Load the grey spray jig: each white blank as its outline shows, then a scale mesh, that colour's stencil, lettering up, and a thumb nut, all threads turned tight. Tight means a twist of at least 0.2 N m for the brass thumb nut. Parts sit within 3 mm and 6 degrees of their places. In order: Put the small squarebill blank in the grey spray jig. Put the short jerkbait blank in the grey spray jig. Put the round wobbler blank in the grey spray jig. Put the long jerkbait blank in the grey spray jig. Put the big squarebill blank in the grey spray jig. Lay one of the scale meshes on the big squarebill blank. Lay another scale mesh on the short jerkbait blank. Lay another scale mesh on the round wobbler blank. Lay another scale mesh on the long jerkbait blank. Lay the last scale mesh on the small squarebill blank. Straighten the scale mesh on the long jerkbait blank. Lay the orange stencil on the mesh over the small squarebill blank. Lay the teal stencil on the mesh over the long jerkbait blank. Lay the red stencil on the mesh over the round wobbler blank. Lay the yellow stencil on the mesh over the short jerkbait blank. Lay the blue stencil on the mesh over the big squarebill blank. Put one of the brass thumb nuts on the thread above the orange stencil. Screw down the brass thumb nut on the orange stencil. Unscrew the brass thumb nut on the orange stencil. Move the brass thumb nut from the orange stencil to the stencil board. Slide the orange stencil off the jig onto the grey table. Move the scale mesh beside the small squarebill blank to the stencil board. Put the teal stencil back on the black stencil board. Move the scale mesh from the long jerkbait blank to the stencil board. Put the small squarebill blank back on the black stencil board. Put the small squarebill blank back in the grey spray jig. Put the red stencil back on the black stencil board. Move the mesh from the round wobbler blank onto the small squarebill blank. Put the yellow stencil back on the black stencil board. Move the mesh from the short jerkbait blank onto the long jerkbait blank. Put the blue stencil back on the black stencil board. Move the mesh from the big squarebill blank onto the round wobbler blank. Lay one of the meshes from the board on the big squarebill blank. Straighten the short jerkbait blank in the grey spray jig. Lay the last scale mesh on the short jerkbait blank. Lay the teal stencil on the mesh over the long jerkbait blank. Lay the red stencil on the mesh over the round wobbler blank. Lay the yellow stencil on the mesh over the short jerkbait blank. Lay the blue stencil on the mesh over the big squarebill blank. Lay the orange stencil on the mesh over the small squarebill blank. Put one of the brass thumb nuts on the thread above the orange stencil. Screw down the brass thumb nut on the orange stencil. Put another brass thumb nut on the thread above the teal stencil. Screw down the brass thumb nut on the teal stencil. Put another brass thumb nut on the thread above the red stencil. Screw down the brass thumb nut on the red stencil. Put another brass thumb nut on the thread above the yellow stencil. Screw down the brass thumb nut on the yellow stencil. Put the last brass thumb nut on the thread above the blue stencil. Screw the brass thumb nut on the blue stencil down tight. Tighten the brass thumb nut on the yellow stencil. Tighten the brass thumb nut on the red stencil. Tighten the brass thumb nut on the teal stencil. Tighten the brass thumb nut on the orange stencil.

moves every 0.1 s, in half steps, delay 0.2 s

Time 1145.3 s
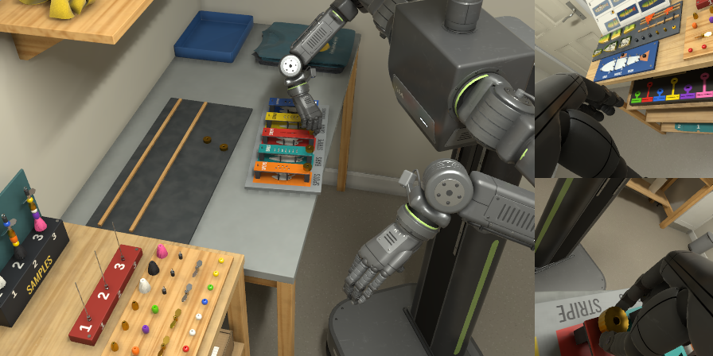C542 R527770599500600500543500410012t513521604i513553606m506537552r491535547l482534543e573684638 L537693400500600500591500542081t513510603i518411604m503410605r489410602l476412586e630668393

R502500501500594500500t503513496r500501499l500501500
R502500501500594500500e600526459
R502500501500594500500
R500500500500594500500
R500500500502594501500
